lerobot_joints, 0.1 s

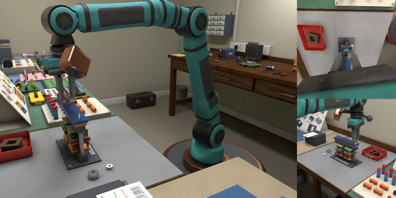R joints 8 14 81 0 86 -95, 794 -97 163, 0 0 -100, -100 4 0, 25. Base. Camera 1139 605 390, -68 -67 -31, -70 71 1
{"j1.pos": 7.6, "j2.pos": 13.8, "j3.pos": 80.5, "j4.pos": 0.0, "j5.pos": 85.5, "j6.pos": -95.3, "grip.pos": 23, "forward.pos": 0.0, "left.pos": 0.0, "turn_left.pos": 0.0}

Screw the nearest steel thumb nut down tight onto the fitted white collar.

{"j1.pos": 7.6, "j2.pos": 13.8, "j3.pos": 80.8, "j4.pos": 0.1, "j5.pos": 85.3, "j6.pos": -59.8, "grip.pos": 19, "forward.pos": -0.1, "left.pos": 0.0, "turn_left.pos": 0.0}
